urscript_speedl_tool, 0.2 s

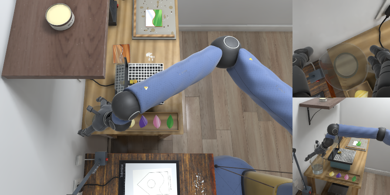R -241 877 140, -59 79 17, 46 15 88, 142, tips 0 -83 177, 15 81 178, -15 83 178. Camera 1900, 0 97 25, 100 0 0

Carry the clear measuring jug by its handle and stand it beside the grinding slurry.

speedl(in_tool([-0.042, 0.010, -0.050, -0.17, 0.17, 0.46]), a=5)
rq_move(19)
set_thumb([0.000, 0.000, 0.000])
set_index([0.000, 0.000, 0.000])
set_middle([0.000, -0.005, 0.002])
